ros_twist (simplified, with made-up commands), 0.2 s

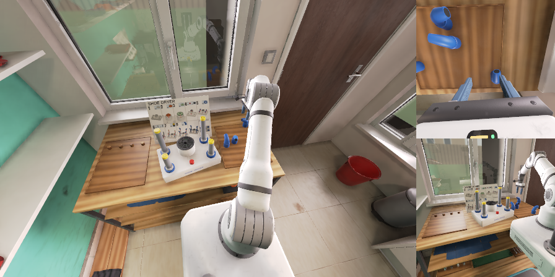R 707 -278 158, -1 2 -100, 100 2 -1, 62. Base. Head -12 49. Camera 1 134 790, 65 -13 -75, -20 -98 0

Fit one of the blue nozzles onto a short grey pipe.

twist: {linear: {x: 0.097, y: -0.128, z: -0.085}, angular: {x: -0.04, y: -0.04, z: 0.13}}
gripper: {position: 0.062}
cmd_vel: {linear: {x: 0.000, y: 0.000}, angular: {z: 0.00}}
head: {pan: 0.00, tilt: 0.00}
